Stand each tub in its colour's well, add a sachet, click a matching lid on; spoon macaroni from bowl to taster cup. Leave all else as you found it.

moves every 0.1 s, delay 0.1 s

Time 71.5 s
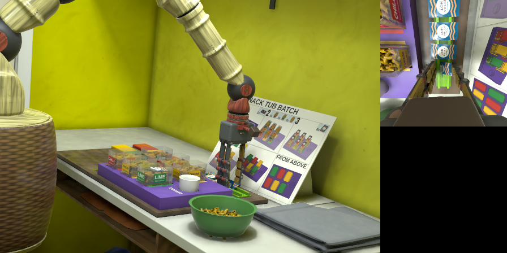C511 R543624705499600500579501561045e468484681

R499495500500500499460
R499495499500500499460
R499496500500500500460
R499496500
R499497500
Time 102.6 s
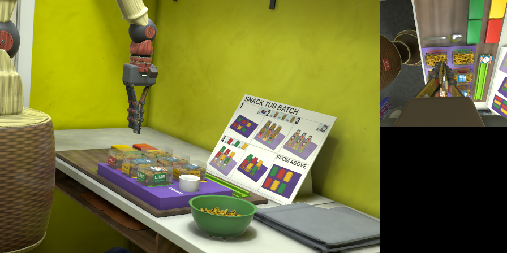C511 R468591719500600500582499557002e415440679

hold
hold
hold
hold
hold
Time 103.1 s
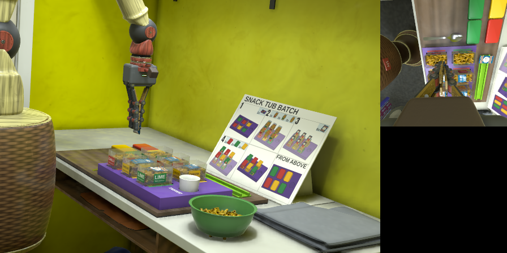C511 R468591719500600500582500557002e415440679

hold
hold
R499509499
R497520499
R493526496
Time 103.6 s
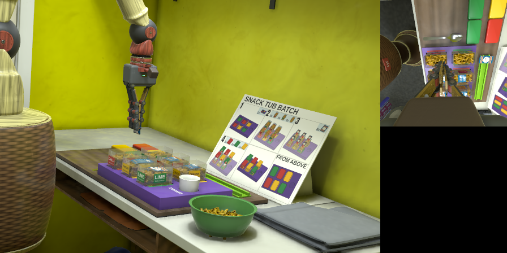C511 R468592719500600501582499557002e415440680

R490523493500500500500
R486521490
R487517491501500500540
R492510493500500500540
R498502497500500500540
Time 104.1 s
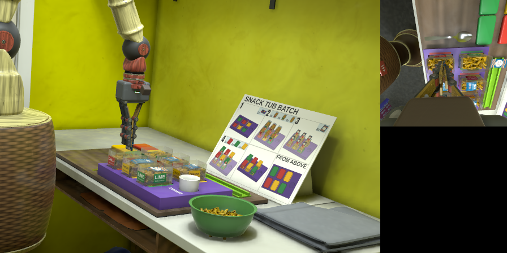C511 R463604717500600500582500557002e420445684

R500498499500500500540
R500498499500500500540
R500498499500500500540
R500498499500500500540
R500499499501500500540
